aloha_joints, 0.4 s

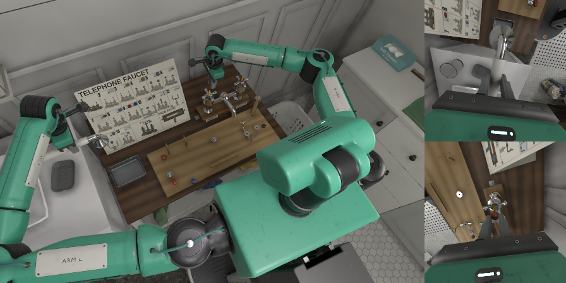R joints 88 20 -93 75 -90 86 -37, 683 -73 230, -1 1 -100, 100 3 -1, 17. L joints 103 79 -94 105 -85 98 -56, 506 498 343, 0 0 -100, -99 -13 0, 23. Torso joints 737. Base. Camera -6 270 1141, 41 -23 -88, -38 -92 7
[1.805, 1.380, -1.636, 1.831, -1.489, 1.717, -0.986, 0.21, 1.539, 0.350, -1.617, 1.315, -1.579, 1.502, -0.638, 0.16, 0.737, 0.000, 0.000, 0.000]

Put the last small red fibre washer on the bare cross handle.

[1.806, 1.380, -1.635, 1.831, -1.487, 1.718, -0.985, 0.00, 1.505, 0.341, -1.631, 1.304, -1.603, 1.469, -0.636, 0.00, 0.737, 0.000, 0.000, 0.000]
